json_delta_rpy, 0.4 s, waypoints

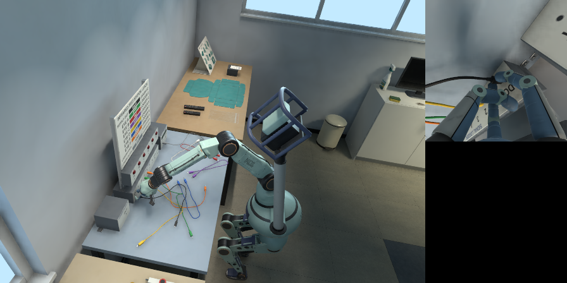R 647 214 41, 55 -8 -83, 83 4 55, 17, tips 0 27 107, 12 -1 143, -10 -2 142. Base. Camera 212 1174 1236, 6 -79 -61, -98 -16 10

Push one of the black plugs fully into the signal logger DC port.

{"arm": {"position": {"x": -1.2, "y": -1.7, "z": 0.7}, "rotation": {"roll": 4.4, "pitch": 0.0, "yaw": 0.0}, "grip": 0.01, "thumb": {"thumb_x": 0.0, "thumb_y": -0.1, "thumb_z": 0.1}, "index": {"index_x": -12.2, "index_y": 2.5, "index_z": -4.2}, "middle": {"middle_x": 11.3, "middle_y": 3.2, "middle_z": -3.7}}, "base": {"forward": 0.0, "left": -0.1, "turn_left": 0.0}}
